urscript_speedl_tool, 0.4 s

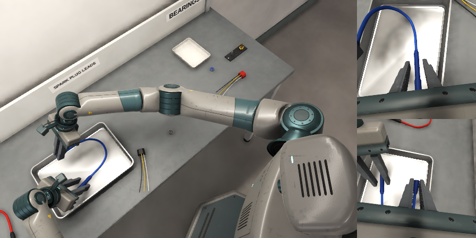R -457 944 351, -41 86 -29, -65 -5 76, 15. L -383 1025 260, 21 87 44, 83 8 -55, 34. Base. Camera 1897, -1 89 47, 100 1 0

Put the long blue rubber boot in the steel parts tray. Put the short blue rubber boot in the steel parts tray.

speedl(in_tool([-0.012, -0.001, 0.021, 0.00, 0.00, 0.00]), a=5) # right
rq_move(255) # right
speedl(in_tool([0.022, -0.004, -0.044, 0.00, 0.00, 0.00]), a=5) # left
rq_move(186) # left
set_base([0.000, 0.000, 0.000])
